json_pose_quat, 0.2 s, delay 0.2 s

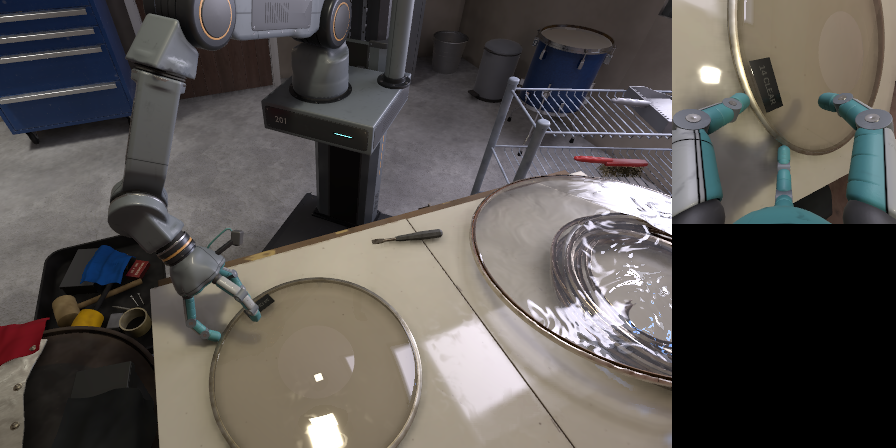R 650 109 31, 4 61 -79, 89 34 30, 87, tips 0 -51 147, 45 25 146, -45 26 147. Camera 932 424 655, -65 -28 -71, -40 91 1
{"arm": {"position": [0.650, 0.109, 0.031], "rotation": [0.153, -0.500, -0.804, -0.284], "gripper": 0.087, "thumb": [0.000, -0.051, 0.147], "index": [0.045, 0.025, 0.146], "middle": [-0.045, 0.026, 0.147]}}

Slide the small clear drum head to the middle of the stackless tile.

{"arm": {"position": [0.653, 0.150, 0.031], "rotation": [0.154, -0.502, -0.801, -0.288], "gripper": 0.086, "index": [0.045, 0.026, 0.146], "middle": [-0.045, 0.025, 0.147]}}
